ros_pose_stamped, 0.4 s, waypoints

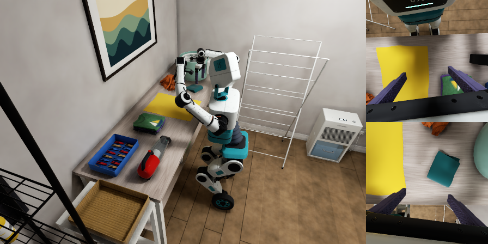R 296 -425 157, -1 0 -100, -24 -97 0, 128. L 373 -5 241, 0 0 -100, 0 100 0, 128. Base. Camera 19 1384 1111, 18 -76 -62, -97 -23 0
right_pose: {position: {x: 0.2963, y: -0.4255, z: 0.1568}, orientation: {x: -0.992, y: 0.122, z: 0.003, w: 0.001}}
right_gripper: {position: 0.1280}
left_pose: {position: {x: 0.3726, y: -0.0047, z: 0.2410}, orientation: {x: 0.000, y: -1.000, z: 0.000, w: 0.000}}
left_gripper: {position: 0.1280}
base: {forward: 0.0000, left: 0.0000, turn_left: 0.000}

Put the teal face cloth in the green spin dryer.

right_pose: {position: {x: 0.3564, y: -0.5095, z: 0.0643}, orientation: {x: -0.964, y: 0.267, z: 0.001, w: -0.002}}
left_pose: {position: {x: 0.3727, y: -0.0047, z: 0.2409}, orientation: {x: 0.000, y: -1.000, z: 0.000, w: 0.000}}
